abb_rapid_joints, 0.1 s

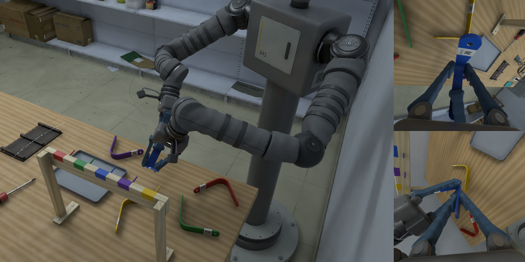R joints 53 29 -59 109 -162 80 -109, 604 5 167, 55 46 -69, -23 -72 -66, 3. L joints 62 23 -60 86 -145 91 72, 650 31 133, 30 -37 -88, 65 -59 47, 24. Camera 1024 714 872, -50 -61 -61, -80 60 4
T_ROB_R: MoveAbsJ [52.8,28.6,-59.3,109.2,-161.7,79.9,-108.8], vmax, fine, tool0;
T_ROB_R: g_MoveTo 3.1;
T_ROB_L: MoveAbsJ [61.7,23.5,-60.0,85.9,-145.3,90.7,71.9], vmax, fine, tool0;
T_ROB_L: g_MoveTo 24.4;

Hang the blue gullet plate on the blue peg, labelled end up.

T_ROB_R: MoveAbsJ [53.0,28.6,-59.5,109.3,-162.1,80.1,-108.8], vmax, fine, tool0;
T_ROB_R: g_MoveTo 21.1;
T_ROB_L: MoveAbsJ [61.8,23.5,-60.0,86.0,-145.3,90.8,71.8], vmax, fine, tool0;
T_ROB_L: g_MoveTo 0.0;
